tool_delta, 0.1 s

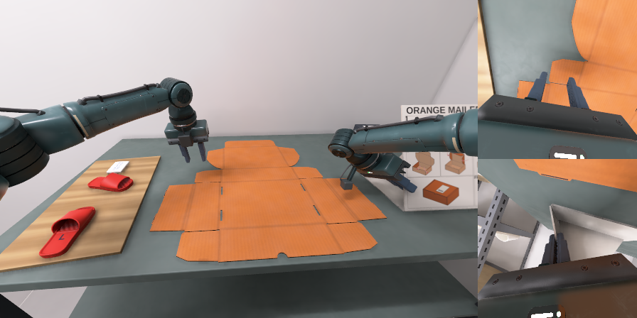R 448 297 371, 83 50 -25, -5 50 86, 3. L -138 276 493, 6 98 21, 100 -8 5, 40. Base. Head 1 30. Camera 357, 0 50 87, 100 0 0

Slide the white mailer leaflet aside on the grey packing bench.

R493513498500501499497 L500500500
